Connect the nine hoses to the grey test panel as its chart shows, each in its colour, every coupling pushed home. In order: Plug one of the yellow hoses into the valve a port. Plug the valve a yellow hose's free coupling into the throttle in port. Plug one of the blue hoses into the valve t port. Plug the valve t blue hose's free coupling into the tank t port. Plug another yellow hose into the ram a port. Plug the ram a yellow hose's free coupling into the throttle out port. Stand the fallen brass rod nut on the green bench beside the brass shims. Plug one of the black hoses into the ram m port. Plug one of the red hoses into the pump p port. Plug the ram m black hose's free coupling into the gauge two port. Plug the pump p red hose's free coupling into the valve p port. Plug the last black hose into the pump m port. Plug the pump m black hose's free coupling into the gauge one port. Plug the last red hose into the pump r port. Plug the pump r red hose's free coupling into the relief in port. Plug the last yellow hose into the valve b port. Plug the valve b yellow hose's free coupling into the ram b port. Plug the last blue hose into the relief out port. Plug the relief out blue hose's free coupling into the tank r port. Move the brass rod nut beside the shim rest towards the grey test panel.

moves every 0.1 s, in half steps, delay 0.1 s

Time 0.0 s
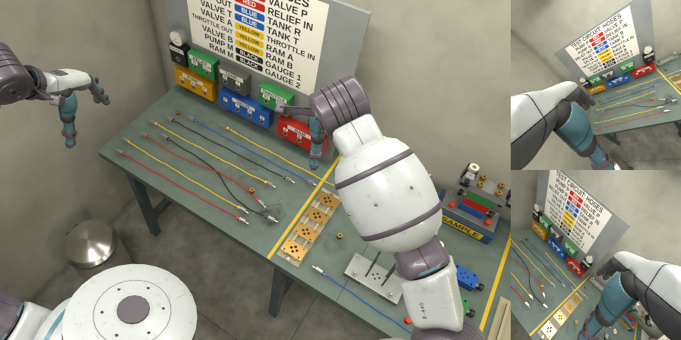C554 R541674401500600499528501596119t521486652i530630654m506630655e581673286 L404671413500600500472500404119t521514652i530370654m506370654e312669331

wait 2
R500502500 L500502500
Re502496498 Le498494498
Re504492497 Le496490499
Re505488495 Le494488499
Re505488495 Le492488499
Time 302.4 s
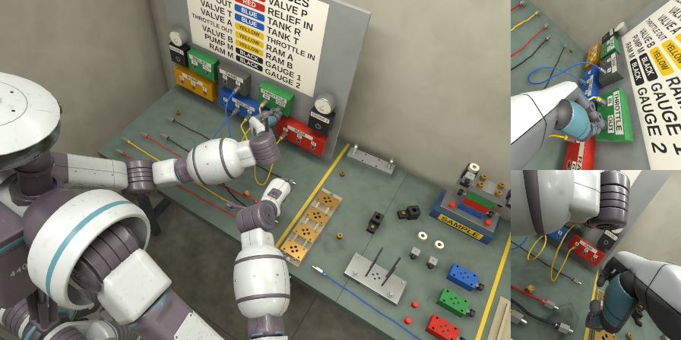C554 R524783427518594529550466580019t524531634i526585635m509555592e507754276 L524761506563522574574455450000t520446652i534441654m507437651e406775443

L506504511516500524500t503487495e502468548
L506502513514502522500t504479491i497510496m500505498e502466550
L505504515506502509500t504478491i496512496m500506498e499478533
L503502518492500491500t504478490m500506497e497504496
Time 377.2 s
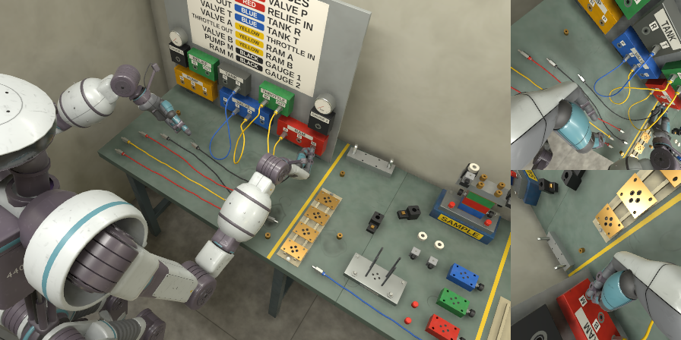C554 R553791486537511592535590475000t522557651i535562655m508556650e457802362 L444760485574535443502413450016t522468653i523417655m509446593e304767479

R513508516497498496500t500505498i497493497m501504502
R515508516508498515500t501506498i496492497m501503502
R515508516510498515500
Rt501508497i496492497m501502501
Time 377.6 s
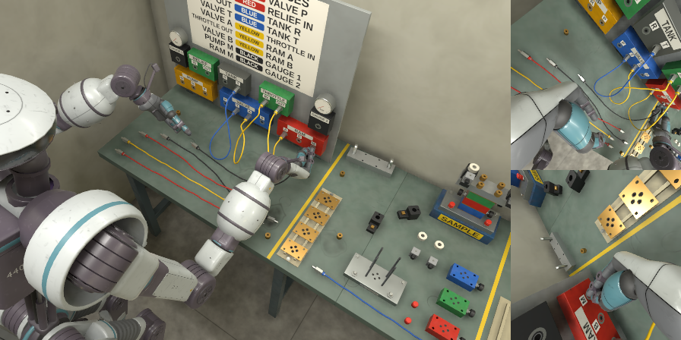C554 R553791486537512592537589474000t522558651i535561655m508556650e457801363 L444760485574535443502413450016t522468653i523417655m509446593e304768479

Ri496491497
Rt501509496
R515508516500498502500t501510496i496490496m500501501
R517508516508498511500t501511495e515494506
R517508516513498520500t502512495m500500501e513494508
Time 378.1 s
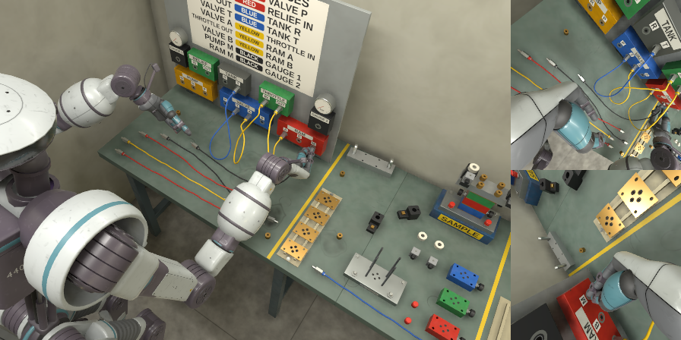C554 R553791486536511592535590475000t522557651i535561654m508555649e457801363 L444760486574535443502413450016t522468653i523417655m509446593e304768479

R517508516516498522500t502513494i496490496e510494513
R517508516513500518500t502514494m501501500e508496513
R515508516502500502500t502515494i495490496m501501500
R515506516492498485500t502516494i495490496
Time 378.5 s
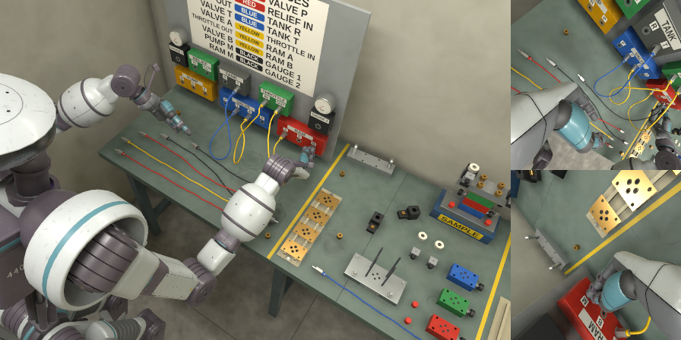C554 R554791487535508593522596484000t522557651i535560654m507554649e457801364 L444760486574535443502413450016t522468653i523417655m509446593e304768479

R515508516484498476500t502517493m501500500
R515510516481500473500t502518492i495488495m500500499
R515510516481500473500t502519492m500499499
R517510516486500478500t502520491
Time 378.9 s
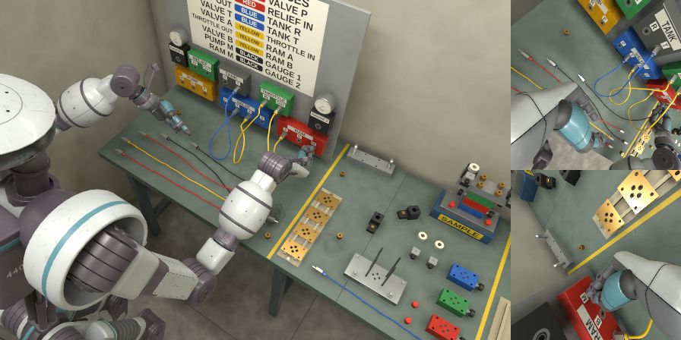C554 R553790488536512593535590475000t522557651i535560654m508554649e458801364 L443760486574535443502413450016t522468653i523417655m509446593e304768479

R520508513499500496500t503521490i494487494m500499499e514496500
R522508511510498513500m500498499
R522510509510498513500t503522490i494486494
Rt503523489m500497498
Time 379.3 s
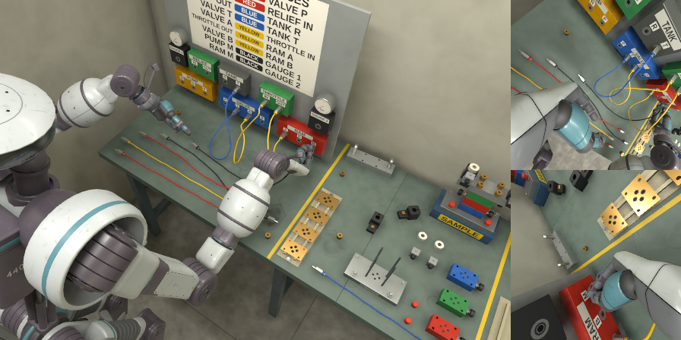C554 R553790489537513592538588473000t522558651i534561654m507554649e458801365 L443760486574535443502413450016t522468653i523417655m509446593e304768479

Rt504524489i495484493
Rt504525488i496482492m500497498
Rm500496498
R519518507503498504500t504526487i497480491m500496497
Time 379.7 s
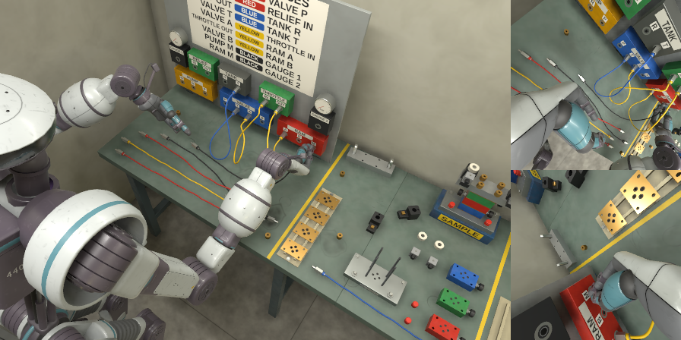C554 R553789489537512592536590474000t521557651i531563655m507554649e458801365 L443760486574535443502413450016t522468653i523417655m509446593e304768479

R521518507510498513500t504527486
R525514506515498520500
R529512503516496522500i493484493
R527510504512496514500
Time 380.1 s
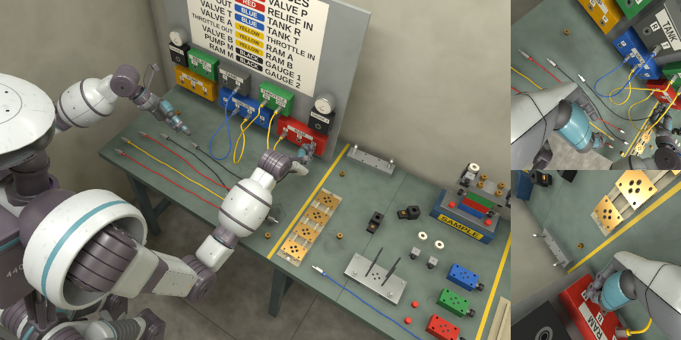C554 R553790489537510593530593478000t523557651i536560654m509554649e457801367 L443760486574535443502413450016t522468653i523417655m509446593e304768479

R523512506500498498500t503527487m499495497
R518510511489498482500e517496491
R518510511484498474500
R518510511483498472500
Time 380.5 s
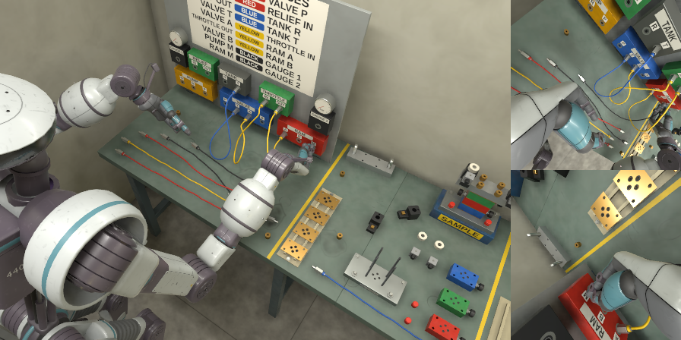C554 R553790489536510593526594480000t523557651i536560654m509554649e458800367 L443760486574535443502413450016t522468653i523417655m509446593e304768479

R518508511485498472500
R518506511488498478500m499496497
R522504509502498498500
R524502508512498512500e516494501
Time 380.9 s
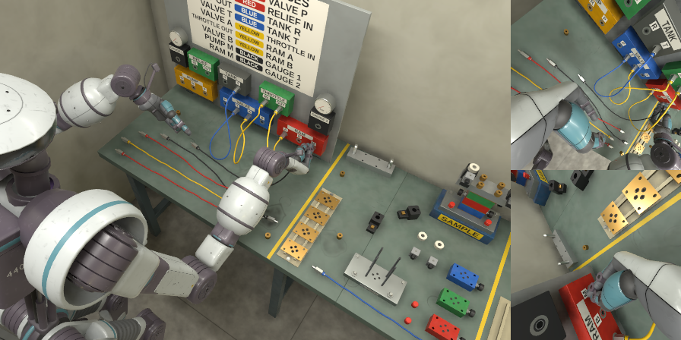C554 R553790490537514592540587470000t523557651i536560654m508553649e458800366 L444760486574535442502413450016t522468653i523417655m509446593e304768479

Re518496499
hold
hold
hold
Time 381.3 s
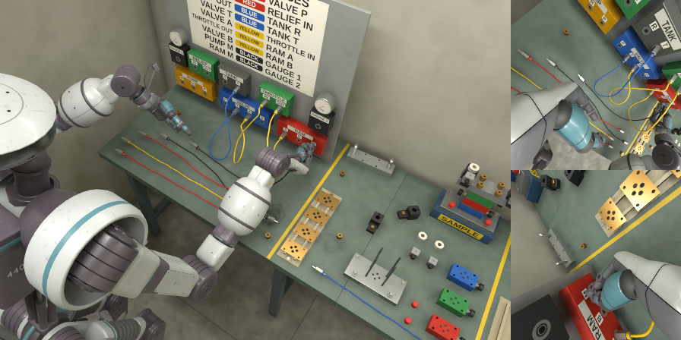C554 R553790490537512592535590474000t523557651i535560654m508553649e458800367 L444760486574535442502413450016t522468653i523417655m509446593e304768479

hold
R521504505
R518504501
R516506499
R514506498
hold
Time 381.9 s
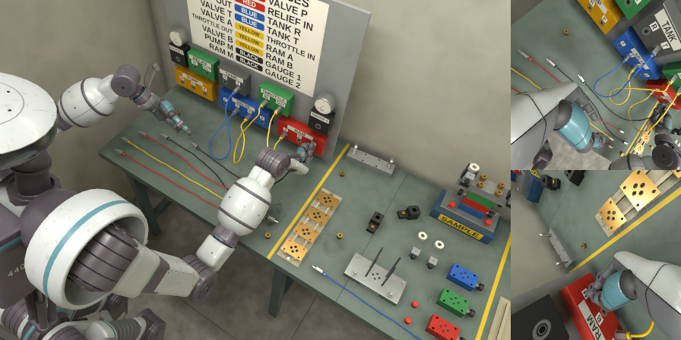C554 R553790490537512592536590474000t523557651i536560654m508553649e458801366 L444760486574535442502413450016t522468653i523417655m509446593e304768479

hold
R502502500500500500500
hold
R506504501
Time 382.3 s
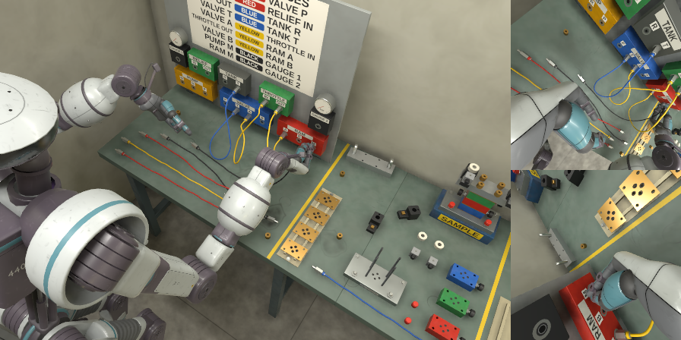C554 R553790490537512592536590474000t523558651i536561654m508554650e457801366 L444761486574535442502413450016t522468653i523417655m509446593e304768479

hold
hold
R502502500500500500500
hold
